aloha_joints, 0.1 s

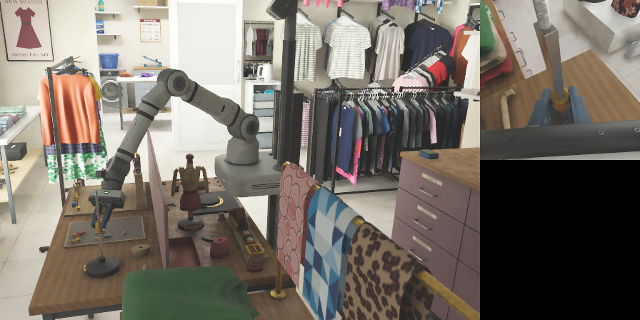R joints -23 54 93 104 32 44, 664 384 170, 32 69 -65, 91 -42 0, 23. Torso joints 608. Base. Camera 566 1736 786, -26 -92 -29, -96 27 2
[-0.408, 0.939, 1.624, 1.810, 0.550, 0.770, 0.21, 0.608, 0.000, 0.000, 0.000]

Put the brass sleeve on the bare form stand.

[-0.408, 1.033, 1.591, 1.908, 0.567, 0.657, 0.00, 0.608, 0.000, 0.000, 0.000]
